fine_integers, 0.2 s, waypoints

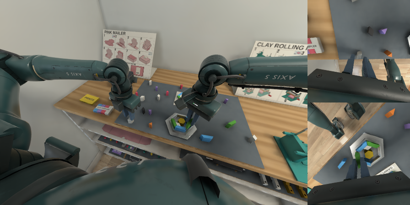R 374 -34 87, -1 0 -100, 49 87 0, 11. L 335 219 61, 0 0 -100, -23 -97 0, 25. Base. Camera 106 27 418, 67 23 -70, 33 -94 0
37417,-3449,8708,-7925,-30340,8,1072,33485,21937,6063,31203,-3648,40,2486,0,0,0

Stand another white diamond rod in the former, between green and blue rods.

37418,-3451,7707,-7917,-30344,16,832,33529,21843,5382,31203,-3649,54,2486,0,-2,0
